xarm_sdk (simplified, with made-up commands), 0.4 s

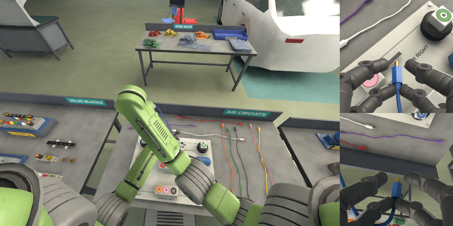R 484 125 421, 52 1 -85, -16 98 -8, 19, tips 18 -18 147, 18 18 147, -18 5 143, -18 -11 147. L 464 -41 137, 36 -45 -82, -75 -66 3, 19, tips 18 18 146, 18 -17 147, -18 -7 146, -18 11 146. Base. Camera 108 2 894, 63 2 -78, 3 -100 0
right.set_servo_cartesian([484.4, 125.1, 420.9, -174.4, 30.8, -167.7])
right.set_gripper_position(129)
right.move_thumb(18.4, -17.6, 146.8)
right.move_index(18.4, 17.5, 146.7)
right.move_middle(-18.4, 4.6, 143.4)
right.move_ring(-18.4, -11.1, 147.0)
left.set_servo_cartesian([464.1, -40.6, 136.6, 177.7, -34.9, -47.0])
left.set_gripper_position(128)
left.move_thumb(18.4, 17.8, 146.4)
left.move_index(18.4, -17.1, 146.7)
left.move_middle(-18.4, -6.9, 145.6)
left.move_ring(-18.4, 11.3, 146.3)
base.move(0.0, 0.0, 0.0)

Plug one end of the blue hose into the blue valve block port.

right.set_servo_cartesian([468.1, 158.3, 413.2, -174.8, 21.1, -181.4])
right.set_gripper_position(134)
right.move_thumb(18.4, -17.5, 146.4)
right.move_index(18.4, 17.8, 146.8)
right.move_middle(-18.4, -8.7, 136.4)
right.move_ring(-18.4, 1.6, 141.7)
left.set_servo_cartesian([434.5, -7.6, 137.2, 178.1, -12.4, -56.7])
left.set_gripper_position(129)
left.move_thumb(18.4, 17.9, 146.4)
left.move_index(18.4, -17.4, 146.8)
left.move_middle(-18.4, 15.5, 132.6)
left.move_ring(-18.4, -1.8, 141.7)
